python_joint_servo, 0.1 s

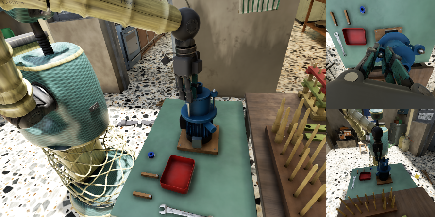R joints 145 12 44 97 -35 -67 62, 695 25 265, 0 0 -100, 21 98 0, 18. Torso joints 444. Camera 891 -493 597, -42 71 -57, 89 43 -13
arm.servo_j([2.528, 0.215, 0.773, 1.699, -0.609, -1.175, 1.079])
arm.gripper.move(0.018)
torso.move(0.444)

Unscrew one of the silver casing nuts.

arm.servo_j([2.586, 0.148, 0.678, 1.697, -0.493, -1.125, 1.451])
